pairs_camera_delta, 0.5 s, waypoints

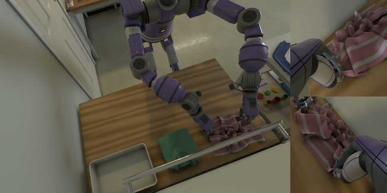R 317 165 859, 13 50 86, 74 53 -42, 0, tips 16 44 122, 20 55 124, 4 56 124, -13 53 122. L 521 107 865, 11 51 85, -14 -84 52, 0, tips 15 -43 122, 20 -56 124, 5 -55 123, -13 -54 122. Base. Camera 872, -11 -49 -86

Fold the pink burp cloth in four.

R: position x=+0 y=+3 z=+5 rotation rx=+0.3 ry=-0.3 rz=+0.2 thumb thumb_x=+3 thumb_y=+26 thumb_z=-14 index index_x=+0 index_y=-16 index_z=-7 middle middle_x=+1 middle_y=-8 middle_z=-3 ring ring_x=+0 ring_y=-1 ring_z=+0 | L: position x=+2 y=+3 z=+5 rotation rx=+0.5 ry=+0.0 rz=-0.1 thumb thumb_x=+4 thumb_y=-26 thumb_z=-13 index index_x=-1 index_y=+15 index_z=-7 middle middle_x=+0 middle_y=+7 middle_z=-3 ring ring_x=+0 ring_y=+1 ring_z=+0 | base forward=+0 left=+0 turn_left=+0.0
